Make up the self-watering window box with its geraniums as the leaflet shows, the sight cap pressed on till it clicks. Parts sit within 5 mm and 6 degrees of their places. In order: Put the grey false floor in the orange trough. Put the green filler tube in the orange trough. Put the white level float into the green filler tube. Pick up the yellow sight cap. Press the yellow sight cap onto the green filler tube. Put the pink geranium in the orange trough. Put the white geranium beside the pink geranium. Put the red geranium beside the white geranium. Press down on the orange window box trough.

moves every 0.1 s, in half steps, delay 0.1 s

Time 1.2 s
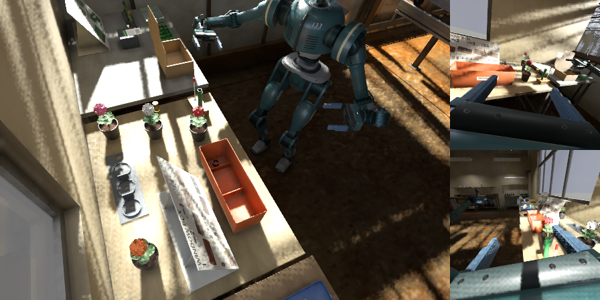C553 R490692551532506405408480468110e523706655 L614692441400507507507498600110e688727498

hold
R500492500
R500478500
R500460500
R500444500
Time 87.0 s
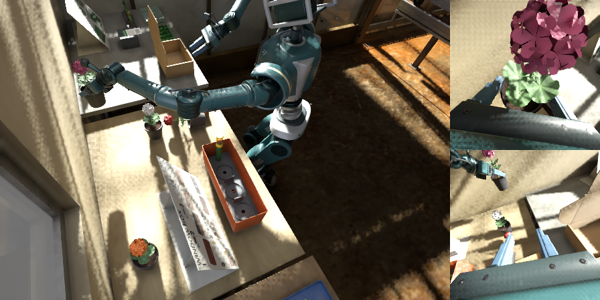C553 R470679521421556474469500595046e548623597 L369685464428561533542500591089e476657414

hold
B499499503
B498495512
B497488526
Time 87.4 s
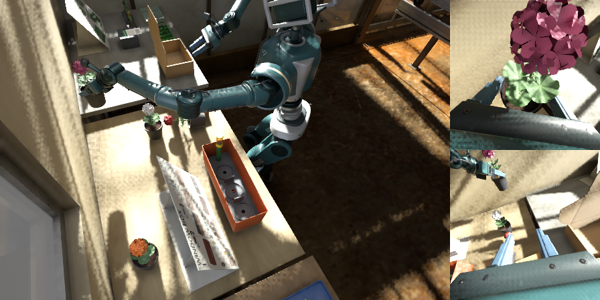C553 R470679521421556474469500595046e548622597 L369685463428561533541500591089e477657413

B496481540
B496476552
R502500500 B495472561
B494469566
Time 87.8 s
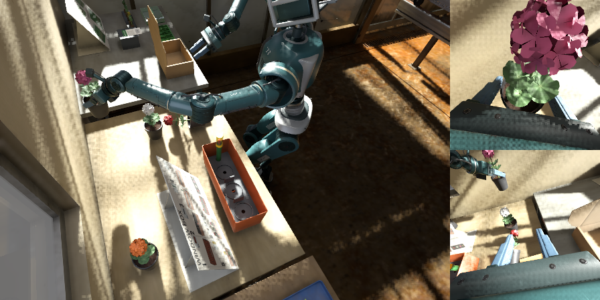C553 R472679513426556464456500590046e538622600 L380685442424561523528500596089e497657407

B494467571
B494467572
B494469568
B495471563
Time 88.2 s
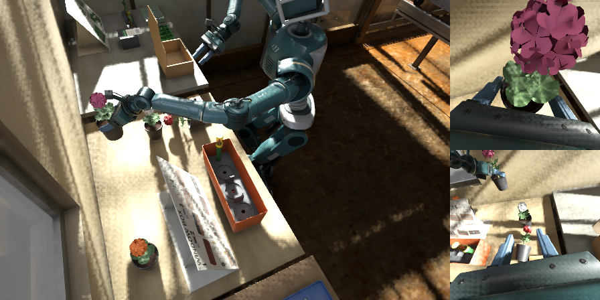C553 R477679503434556450440500580046e527622600 L401685415421561508510500600089e519657403

B496475554
B496481543
B497487531
B498493517
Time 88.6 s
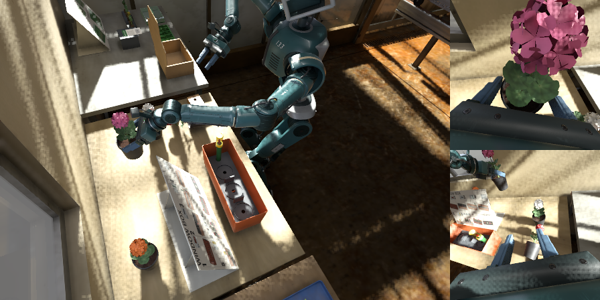C553 R483679495443556439427500568046e516622599 L423685395421561494493500600089e541657403

hold
hold
L517496505 B500500500
L538492513500502500500
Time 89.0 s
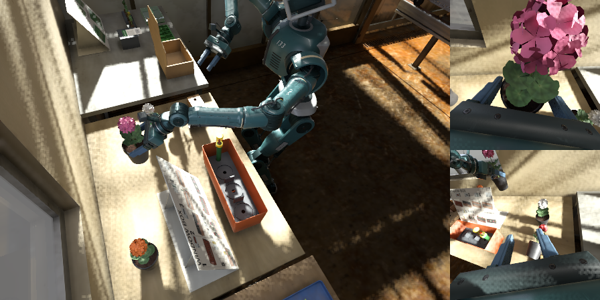C553 R485679493445556438425500566046e514622599 L427685392421561492490500599089e545657404

L561484521500504500500
L578482528502506500500
L592480531502508500500
L600480534500508500500
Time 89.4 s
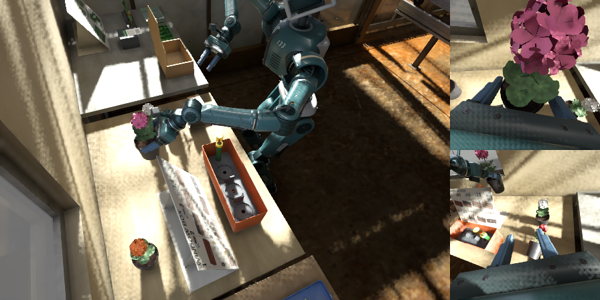C553 R485679493445556438425500566046e514623599 L442682397421561494492500600089e563657395

L602482534500508500500
L604484531502508498500
L605488527502510498500
L605490525500512500500
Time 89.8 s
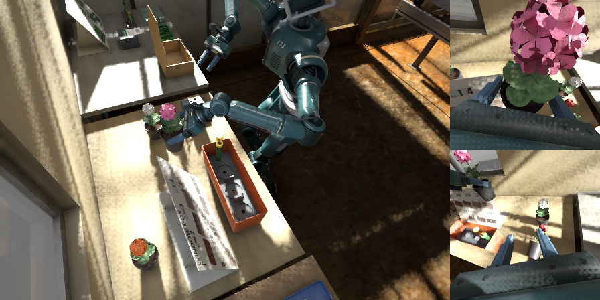C553 R485679493445556438425500566046e514623599 L465678403421561499498500600089e584661390

L606494521500512500500
L606498519500512500500
L607506515500512500500e596546517
L603516512500512498500e595552523
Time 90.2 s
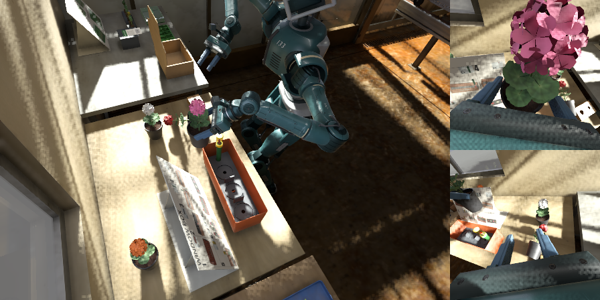C553 R485679493445556438425500566046e514622599 L489678408421561505507501600089e605670392

L589542504502514498500e592550531
L572570493500514500500e585542537
L549590484500510500500e567536536
L531598483500508500500
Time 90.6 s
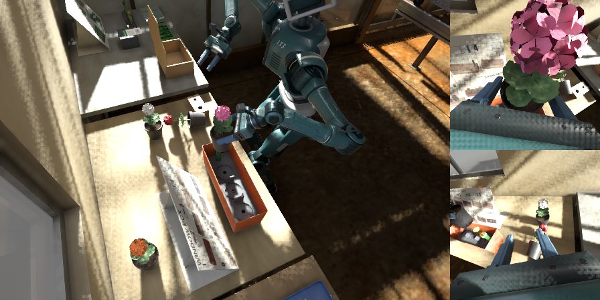C553 R485679493445556438425500566046e514623599 L506687408422561512515501599089e620678397

L519592485500506500500
L512584488500504498500
L507578493e509510508
L504572499
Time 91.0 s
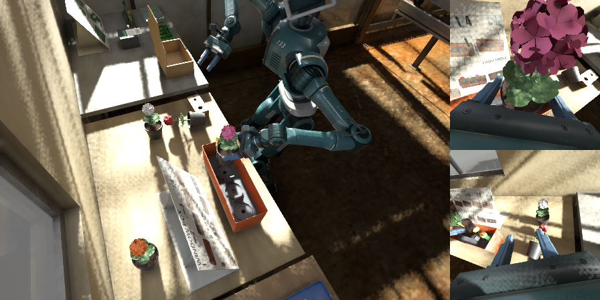C553 R485679493445556438425500566046e514622599 L511710404423561516520500598089e628681402

L502550500
L502534500
L502518500
hold
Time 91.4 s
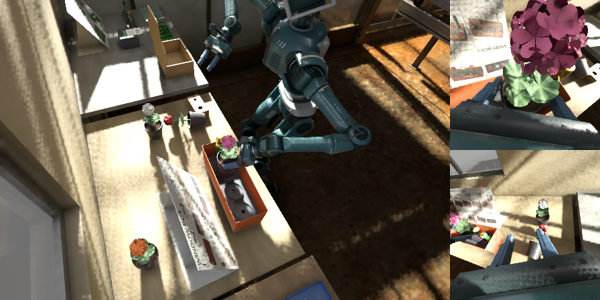C553 R485679493445556438425500566046e514622599 L511720404423561516520500598089e628681402

hold
hold
L500500500
L500502500
L497512504
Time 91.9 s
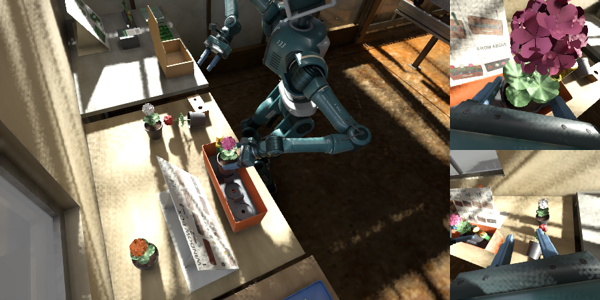C553 R485679493445556438425500566046e514622599 L511721404423561516520500598089e628681402

L495524507500502500500
L493530507
L493530507498502500500e489504494
L497524506
